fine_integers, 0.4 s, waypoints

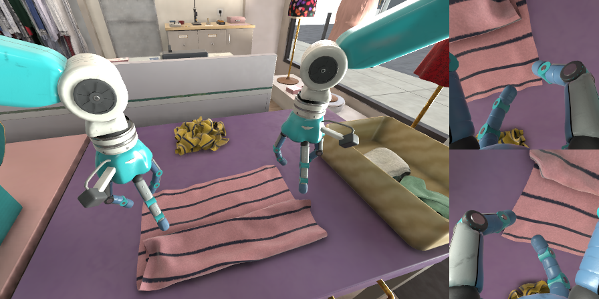R 448 -267 896, -1 1 -100, 37 93 0, 28, tips 0 -21 123, 96 0 108, 0 20 123, -96 0 108. L 435 74 896, 1 1 -100, -49 87 0, 28, tips 0 20 123, 94 0 111, 0 -21 123, -96 0 109. Base. Head -15 38. Camera 160 -22 1197, 76 -20 -62, -26 -97 0
44780,-26679,89552,-5970,-30727,-88,2769,0,-2063,12348,9649,0,10828,0,2046,12320,-9625,0,10831,43485,7379,89614,-7927,30260,101,2792,0,2044,12339,9395,0,11057,0,-2088,12301,-9573,0,10905,0,0,0,-2624,6618

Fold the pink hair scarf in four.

47854,-26360,89826,291,-31320,-74,2787,0,-2060,12352,9667,0,10863,0,2034,12323,-9652,0,10807,46190,7506,89949,-1272,31293,79,2773,0,2085,12316,9760,0,10700,0,-2112,12318,-9666,0,10851,0,1,-1,-2624,6615
